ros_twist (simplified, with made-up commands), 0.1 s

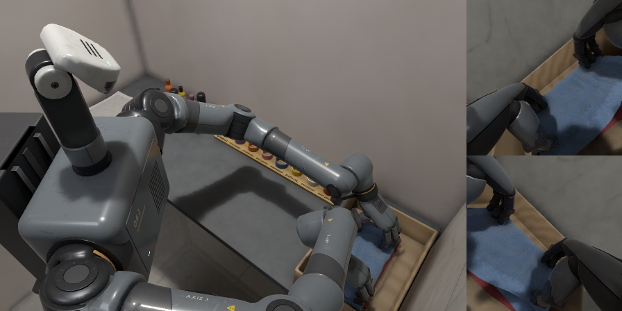R 575 -5 49, 0 -1 -100, 89 -46 0, 56, tips 17 11 123, 27 83 124, 6 83 124, -16 83 121. L 666 136 48, 0 0 -100, -78 62 0, 55, tips 17 -11 124, 27 -83 125, 6 -83 124, -16 -83 121. Base. Camera 344 -404 933, -7 69 -72, 100 6 -4

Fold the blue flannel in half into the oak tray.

right_twist: {linear: {x: 0.001, y: 0.002, z: -0.012}, angular: {x: 0.00, y: 0.00, z: 0.00}}
right_gripper: {position: 0.056}
right_thumb: {thumb_x: 0.000, thumb_y: 0.000, thumb_z: 0.000}
right_index: {index_x: 0.000, index_y: 0.000, index_z: 0.000}
right_middle: {middle_x: 0.000, middle_y: 0.000, middle_z: 0.000}
right_ring: {ring_x: 0.000, ring_y: 0.000, ring_z: 0.000}
left_twist: {linear: {x: 0.001, y: 0.001, z: -0.006}, angular: {x: 0.00, y: 0.00, z: 0.00}}
left_gripper: {position: 0.056}
left_thumb: {thumb_x: 0.000, thumb_y: 0.000, thumb_z: 0.000}
left_index: {index_x: 0.000, index_y: 0.000, index_z: 0.000}
left_middle: {middle_x: 0.000, middle_y: 0.000, middle_z: 0.000}
left_ring: {ring_x: 0.000, ring_y: 0.000, ring_z: 0.000}
cmd_vel: {linear: {x: 0.000, y: 0.000}, angular: {z: 0.00}}
